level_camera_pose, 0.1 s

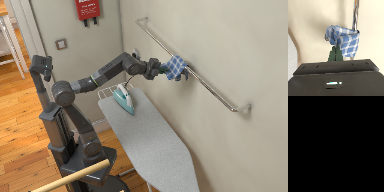R 95 911 1221, 79 46 41, 40 -89 21, 2. Camera 2372, -2 67 74, 100 3 0
R524728555579546541540411521002

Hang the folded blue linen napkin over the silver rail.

R526732557577550539544414523000
